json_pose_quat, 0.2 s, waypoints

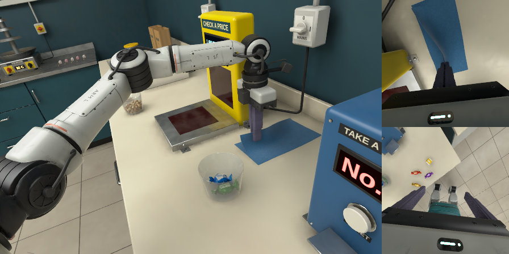R 371 34 322, 0 0 -100, 0 -100 0, 128. L 327 703 39, 1 -1 -100, 64 -77 1, 2. Camera 434 116 457, -41 75 -52, 91 39 -15
{"right": {"position": [0.371, 0.034, 0.322], "rotation": [0.001, -1.000, 0.000, 0.000], "gripper": 0.128}, "left": {"position": [0.327, 0.703, 0.039], "rotation": [0.005, 0.940, 0.340, 0.002], "gripper": 0.002}}

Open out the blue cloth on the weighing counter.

{"right": {"position": [0.371, 0.033, 0.322]}, "left": {"position": [0.372, 0.656, 0.102], "rotation": [0.002, 0.981, 0.194, -0.001], "gripper": 0.005}}
